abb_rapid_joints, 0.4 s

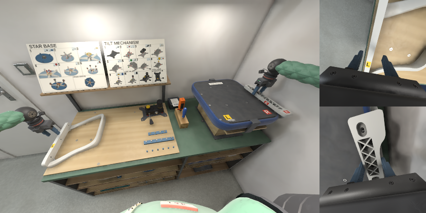R joints 99 76 -109 74 95 -81 -7, 736 -823 1048, -1 0 -100, 7 -100 0, 46. L joints 69 82 -93 92 90 -66 13, 640 709 870, 0 -6 -100, 6 -100 6, 55. Torso joints 771. Base. Head -6 43. Camera 145 -9 1535, 72 -7 -69, -10 -100 0
T_ROB_R: MoveAbsJ [99.3,75.9,-108.9,73.7,94.7,-81.2,-6.8], vmax, fine, tool0;
T_ROB_R: g_MoveTo 45.8;
T_ROB_L: MoveAbsJ [69.4,82.1,-92.8,92.1,90.0,-65.8,12.8], vmax, fine, tool0;
T_ROB_L: g_MoveTo 54.9;
Set_torso [770.8];
Set_base [0.0,0.0,0.0];
Set_head [-5.7,42.9];

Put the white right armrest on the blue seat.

T_ROB_R: MoveAbsJ [100.5,74.9,-111.8,73.1,95.4,-79.9,-6.6], vmax, fine, tool0;
T_ROB_R: g_MoveTo 35.7;
T_ROB_L: MoveAbsJ [69.5,82.2,-92.7,92.2,90.0,-65.9,12.8], vmax, fine, tool0;
Set_torso [769.4];
